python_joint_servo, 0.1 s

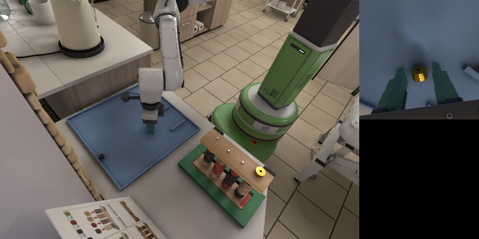R joints 37 73 -116 99 68 -69 -82, 821 66 752, -1 0 -100, -47 -88 0, 40. Torso joints 433. Base. Camera 1004 497 1366, -38 -52 -77, -88 47 11
arm.servo_j([0.649, 1.273, -2.020, 1.734, 1.193, -1.202, -1.430])
arm.gripper.move(0.040)
torso.move(0.433)
base.move(0.000, 0.000, 0.000)

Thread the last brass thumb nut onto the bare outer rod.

arm.servo_j([0.622, 1.256, -1.947, 1.600, 1.415, -1.233, -1.616])
